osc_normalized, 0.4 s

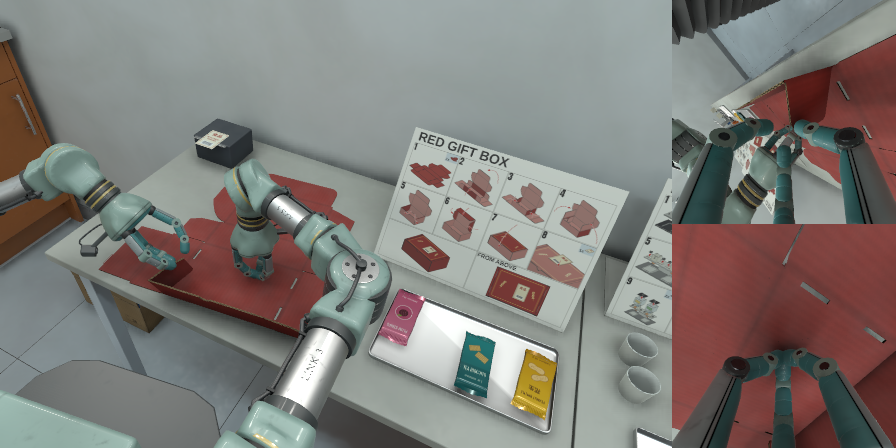R 556 -34 16, 1 0 -100, -100 1 -1, 0, tips 0 -7 145, 5 1 146, -5 2 146. L 474 100 101, -3 -74 -67, 16 65 -74, 29, tips 0 22 146, 20 -11 147, -20 -11 147. Base. Camera -19 -334 746, 72 17 -67, 28 -96 6

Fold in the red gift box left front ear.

[0.000, 0.000, 0.000, 0.000, 0.000, 0.000, 0.32, 0.000, 0.000, 0.000, 0.000, 0.000, 0.000, 0.000, 0.000, 0.000, -0.180, -0.189, -0.064, 0.000, 0.000, 0.000, 0.59, 0.000, 0.002, 0.007, 0.000, 0.000, 0.000, 0.000, 0.000, 0.000, 0.000, 0.000, 0.000]
